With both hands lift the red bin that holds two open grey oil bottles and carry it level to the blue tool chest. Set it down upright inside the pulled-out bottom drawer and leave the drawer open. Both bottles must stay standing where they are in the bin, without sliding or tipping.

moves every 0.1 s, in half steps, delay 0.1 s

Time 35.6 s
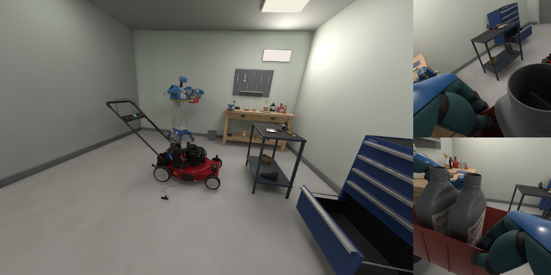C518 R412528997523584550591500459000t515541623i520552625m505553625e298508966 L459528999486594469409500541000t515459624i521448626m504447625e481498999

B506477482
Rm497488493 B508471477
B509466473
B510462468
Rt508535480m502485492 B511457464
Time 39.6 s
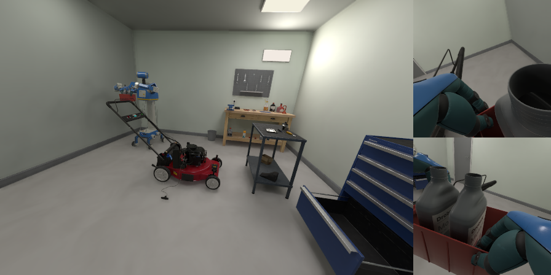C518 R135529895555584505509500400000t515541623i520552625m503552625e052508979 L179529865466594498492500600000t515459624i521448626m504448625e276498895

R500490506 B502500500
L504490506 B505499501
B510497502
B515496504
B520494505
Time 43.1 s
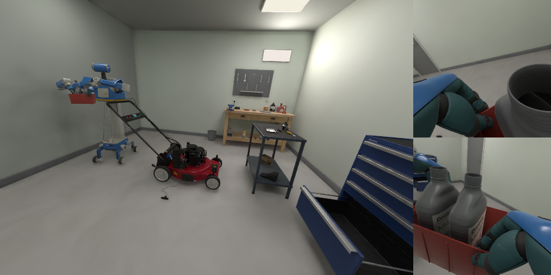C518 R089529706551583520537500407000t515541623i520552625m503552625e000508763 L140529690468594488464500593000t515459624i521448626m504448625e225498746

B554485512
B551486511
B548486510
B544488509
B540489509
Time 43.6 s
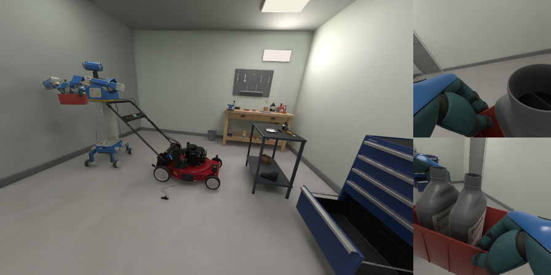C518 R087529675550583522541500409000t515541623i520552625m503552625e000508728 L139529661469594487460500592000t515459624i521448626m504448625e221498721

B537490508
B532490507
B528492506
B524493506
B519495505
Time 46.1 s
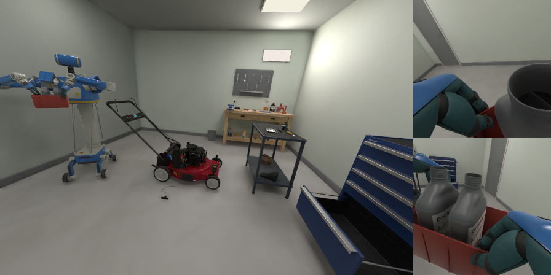C518 R108529589543584534563500422000t515541623i520552625m503552625e000508611 L161529589473594479437500578000t515459624i521448626m504448625e226498667

B569482537
B571482538
B572482539
B572482540
B571482539
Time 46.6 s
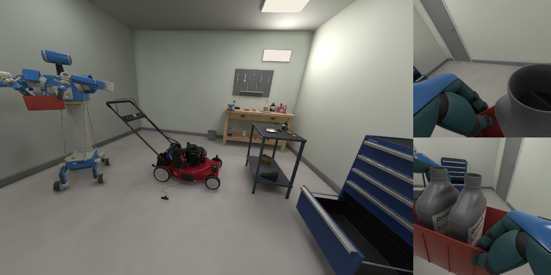C518 R129528553538583540574500432000t515541623i520552625m503552625e012508558 L182528560477594475427500568000t515459624i521448626m505447625e234498647

B571482538
B570482538
B569482538
B567483536
B566483536
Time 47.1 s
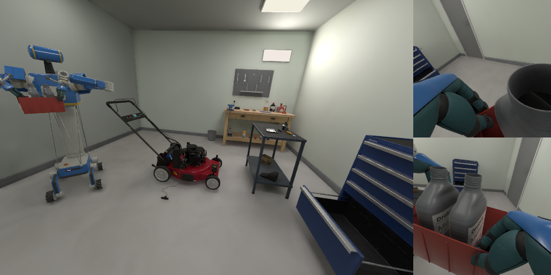C518 R156529520531583545583500444000t515541623i520552625m503552625e038508509 L207529535481594472418500557000t515459624i521448626m505447625e246498629

B563484534
B561484533
B558485531
B553486529
B550487528
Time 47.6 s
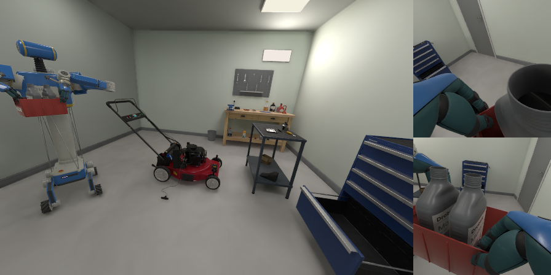C518 R183529494525583549589500455000t515541623i520552625m503552625e068508468 L232529516484594470411500546000t515459624i521448626m505447625e258498614

B546487526
B542488523
B536490519
B531492517
B527493515
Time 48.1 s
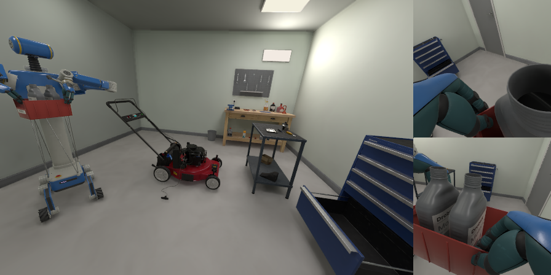C518 R204529478520583551593500463000t515541623i520552625m503552625e092508442 L251529504487594469407499537000t515459624i521448626m505447625e268498605

B522494512
B516495509
B511497506
Lt505465481 B505498503
B502499501
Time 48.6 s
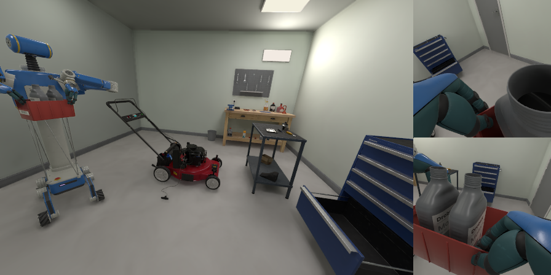C518 R214529472518583552594500467000t515541623i520552625m503552625e103508431 L260529500488594468406499533000t515459624i521448626m505447625e272498601

B503500501
B507501501
B511501502
B515500504
B519500505
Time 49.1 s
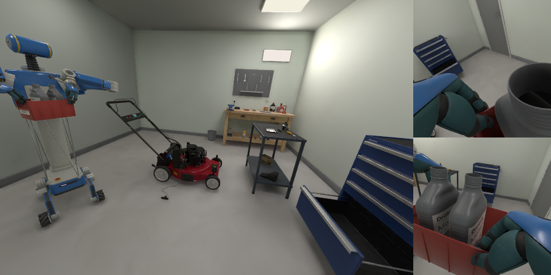C518 R216528471518584552595499468000t515541623i520552625m503552625e107508429 L262528499489594468406500533000t515459624i521448626m505447625e275498600

B523501505
B526501506
B529501507
B533501508
B537502509
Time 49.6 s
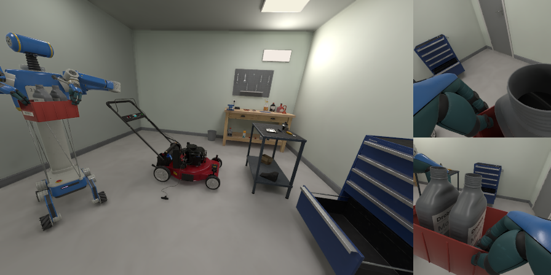C518 R229528464517584552595500470000t515541623i520552625m503552625e120508420 L273529494489594468405500531000t515459624i521448626m505447625e284498595

B539502510
B543502511
B546502512
B548502512
B551502512
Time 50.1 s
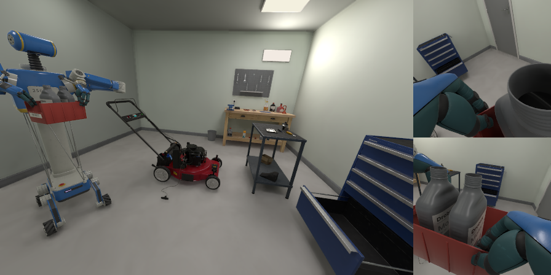C518 R250529455515584553596500473000t515541623i520552625m503552625e143508406 L294529486491594467404500527000t515459624i521448626m505447625e300498587

B554502513
B556502514
B559502515
B561503515
B563503516
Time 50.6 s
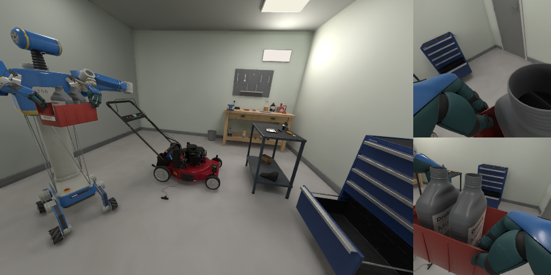C518 R280529443512584554598500478000t515541623i520552625m503552625e175508389 L322529476492594467402500522000t515459624i521448626m505447625e323498577

B566503517
B568503517
B569503517
B571503517
B571503517
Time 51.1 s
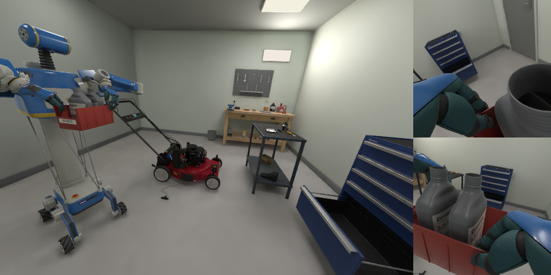C518 R316529430509584554599500485000t515541623i520552625m503552625e215508370 L356529466494594467401500516000t515459624i521448626m505447625e351498568

B573504518
B575504519
B575504519
B575503519
B577503519
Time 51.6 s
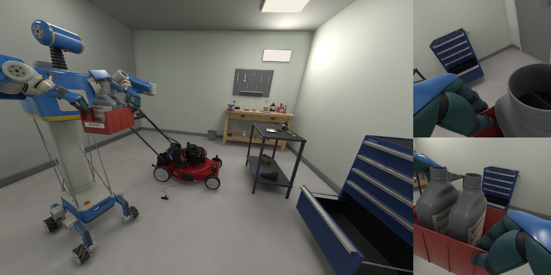C518 R362529418505583555600500492000t515541623i520552625m503552625e270508349 L399529457497594466400500508000t515459624i521448626m505447625e389498557

B576503519
B577504519
B576504519
B575504519
B576504519
